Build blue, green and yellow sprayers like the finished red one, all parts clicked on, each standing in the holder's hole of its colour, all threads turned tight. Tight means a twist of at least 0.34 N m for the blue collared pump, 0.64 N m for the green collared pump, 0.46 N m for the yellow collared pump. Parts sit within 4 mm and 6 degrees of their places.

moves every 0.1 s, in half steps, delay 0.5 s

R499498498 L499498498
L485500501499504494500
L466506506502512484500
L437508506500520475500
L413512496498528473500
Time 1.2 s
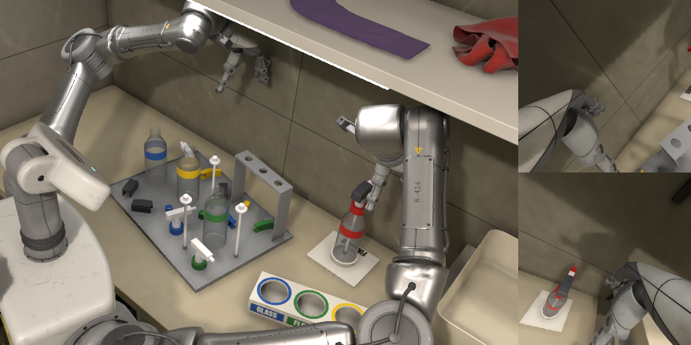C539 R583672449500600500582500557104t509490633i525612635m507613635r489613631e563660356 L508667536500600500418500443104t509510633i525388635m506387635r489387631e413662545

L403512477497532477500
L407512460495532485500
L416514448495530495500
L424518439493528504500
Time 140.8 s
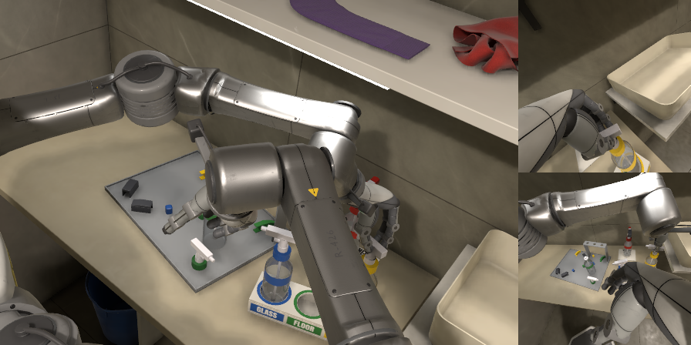C539 R490647395438576518566539564072t511507634i525595635m506594635r489596632e534615290 L572677420515598486419504441011t516465634i527438636m508438636r488453560e464623450

L496498499t493480493
Lt493480493
Lt493480493
Lt494480493
Lt494480493
Lt494480493
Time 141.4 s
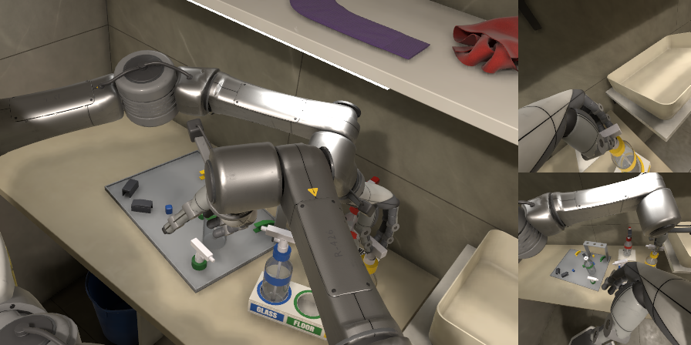C539 R490647396438576518566539564072t511507634i525595635m506594635r489596632e534615290 L572677420515598486419504441011t516465634i527438636m508438636r488453560e464623450

Lt494480493
L496496499502500499500t494480493m498510495
L496496499504500499500t494480493
Lt494480493
Lt494480493
L496496501t494480493
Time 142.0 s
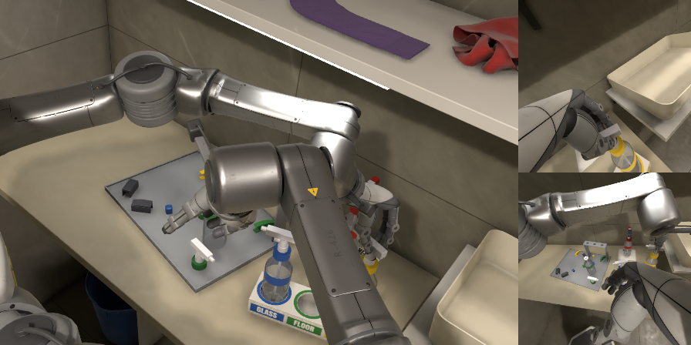C539 R490647396438576518566539564072t511507634i525595635m506594635r489596632e534615290 L573678420515598486419504441011t516465634i527438636m508438636r488453560e464624450

Lt494480493
Lt494480493
Lt494480493
Lt494480493
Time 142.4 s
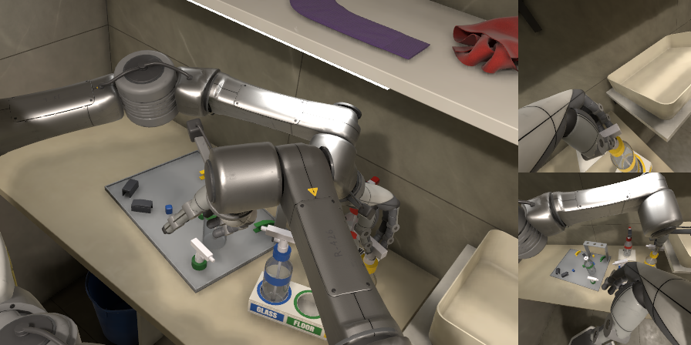C539 R490647396438576518566539564072t511507634i525595635m506594635r489596632e534615290 L573678420516598488419506441011t516465634i527438636m507438636r488453560e464623449

Lt494480493
L494496501499500498500t494480493
Lt494480493
L496498501t494480493i497510496
Lt494480493
Lt493480493
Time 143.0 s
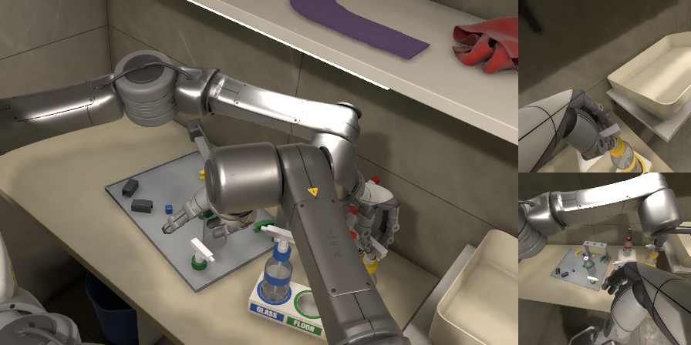C539 R490647396438576518566539564072t511507634i525595635m506594635r489596632e534615290 L573677420515598488419506441011t516465634i527438636m507438636r488453560e464623449

Lt493480493
Lt493480493
Lt493480493
Lt493480493
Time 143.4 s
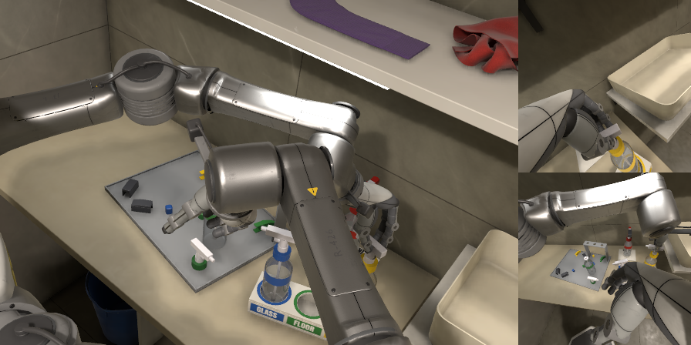C539 R490647396438576518566539564072t511507634i525595635m506594635r489596632e534615290 L572677420516598487419506441011t516465634i526438635m507438636r488453560e464623450

L496498501498500500500t493480493
Lt493480493
L496500499t493480493
L496502499t493480493
L496506499t493480493
L496506501t493480493
L496508501t493480493
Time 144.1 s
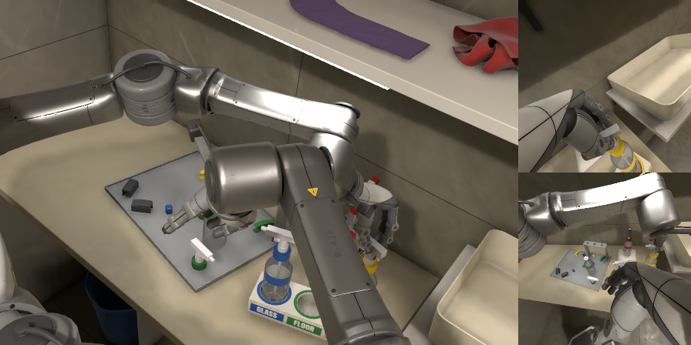C539 R490647396438576518566539564072t511507634i525595635m506594635r489596632e534615290 L572678420516598487419505441011t516465634i526438635m506439636r488453560e464623450

L496508501t493480493
Lt493480493
Lt493480493
Lt493480493
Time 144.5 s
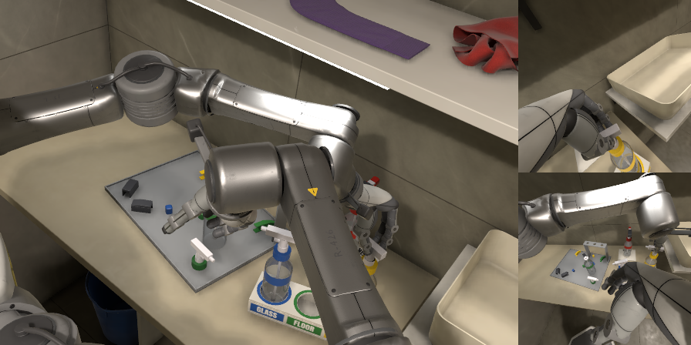C539 R490647396438576518566539564072t511507634i525595635m506594635r489596632e534615290 L573679420516598487419505441011t516465634i526438635m506439636r488453560e464624450

Lt493480493
L496500499t493480493
L496510499t493480493
L496520501t493480493
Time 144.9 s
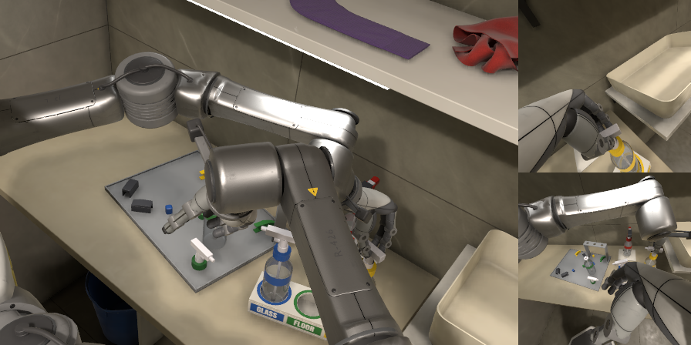C539 R490647396438576518566539564072t511507634i525595635m506594635r489596632e534615290 L572680420516598487419505441011t516465634i526438635m506439636r488453560e464625451

L496528501t493480493
L496528501t493480493
L496524501t493480493
L496516499t493480493i498511496
L496506499t493480493
Lt493480493
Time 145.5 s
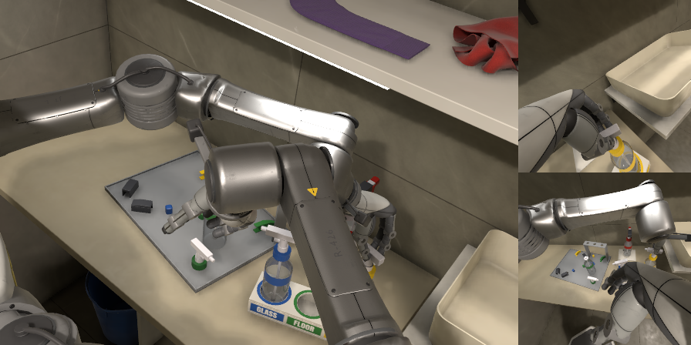C539 R490647395438576518566539564072t511507634i525595635m506594635r489596632e534615290 L572683420516598486419505441011t516465634i526438635m506439636r488453560e464626451

L496500501t493480493
Lt493480493
Lt495487496i499507497m500506497
Lt499497499i500502499m500502499
